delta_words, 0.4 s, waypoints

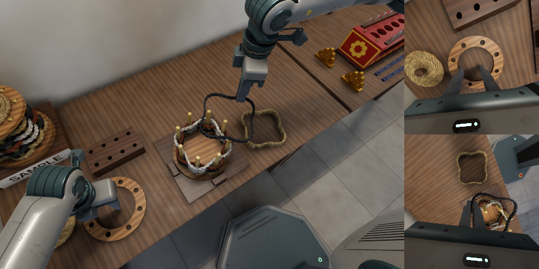R 136 497 380, 1 100 0, -8 0 -100, 6. L -237 657 95, -1 100 0, 94 1 33, 50. Base. Camera 701, 5 89 45, 100 -5 0

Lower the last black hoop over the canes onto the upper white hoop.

R left 62 down 18 near 38 cw 3 close 6 L right 0 ccw 1 B500500500
